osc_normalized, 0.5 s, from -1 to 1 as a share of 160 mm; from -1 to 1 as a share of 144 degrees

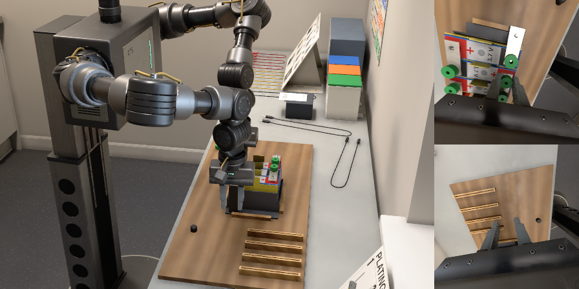R 497 -294 188, 0 0 -100, -99 -16 0, 31. L 444 -11 142, 0 0 -100, -100 -7 0, 24. Base. Camera 798 -1446 1009, -25 84 -48, 96 28 -1

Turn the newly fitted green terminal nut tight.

[0.000, 0.000, 0.000, 0.000, 0.000, 0.000, 0.43, -0.018, 0.009, -0.001, 0.003, -0.002, -0.430, 0.78, 0.000, 0.000, 0.000]
